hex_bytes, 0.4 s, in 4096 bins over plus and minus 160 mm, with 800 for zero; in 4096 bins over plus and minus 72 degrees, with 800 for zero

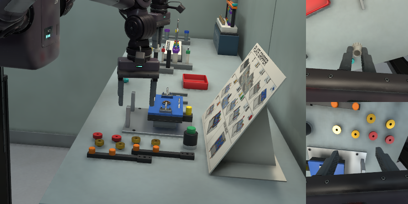R -21 405 1216, 0 100 0, -99 0 -14, 75. L 35 342 1728, 0 100 0, -48 0 -88, 17. Base. Camera 525, 2 32 95, 100 -6 0

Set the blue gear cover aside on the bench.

45851777480580988F0007FF7FA802800800800FFF800800800
